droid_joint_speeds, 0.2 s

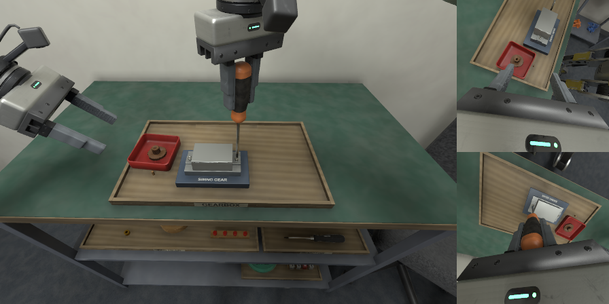R joints 110 13 -85 87 -71 100 -140, 410 3 204, 0 0 -100, -59 81 0, 29. L joints 29 62 -5 114 -74 93 -40, 388 253 138, 14 -64 -75, -98 -21 0, 75. Torso joints 363. Base. Head 3 46. Camera 120 4 377, 69 4 -72, 6 -100 0

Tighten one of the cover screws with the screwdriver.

[-0.06, 0.03, -0.03, 0.07, -0.06, -0.06, -0.02, 0.83, 0.00, 0.00, 0.00, 0.00, 0.00, 0.00, 0.00, 0.32, 0.000, 0.000, 0.000, 0.00, 0.00, 0.00]
